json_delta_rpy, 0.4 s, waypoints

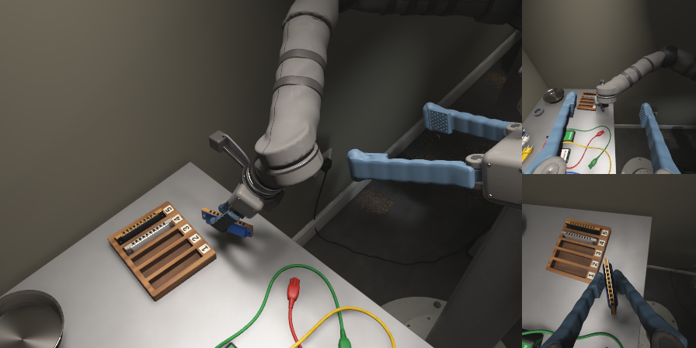R 616 -19 73, 42 -23 -88, -48 -88 0, 17. L 404 144 415, 60 -67 -44, -78 -61 -13, 124. Camera 581 521 805, -4 -66 -75, -100 7 -1

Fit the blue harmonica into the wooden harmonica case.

{"right": {"position": {"x": 54.7, "y": 40.6, "z": 17.8}, "rotation": {"roll": 0.1, "pitch": -1.4, "yaw": 30.7}, "grip": 0.08}, "left": {"position": {"x": 0.0, "y": -0.1, "z": -0.1}}}
